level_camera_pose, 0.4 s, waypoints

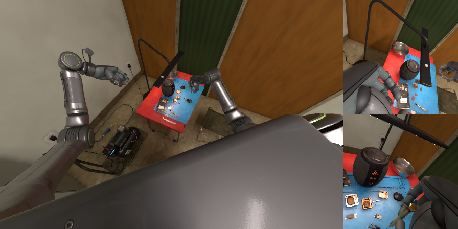R 160 663 626, -5 100 -1, -38 -1 92, 0, tips 22 44 127, 23 65 130, 8 54 74, -12 51 67, -26 50 60. L -252 463 487, 74 60 -30, -8 -38 -92, 11, tips 21 -35 128, 21 -76 130, 8 -51 88, -12 -48 78, -26 -46 71. Camera 804, 0 85 52, 100 0 0
R540666407495600499462499592000t500500500i500500500m500500500r500500500l500500500 L437616372574560470492462408011t500500500i500500500m500500500r500500500l500500500

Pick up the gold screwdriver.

R544678409499600500466500594000t502508497i501492495m500499500 Lt500500499l500500499
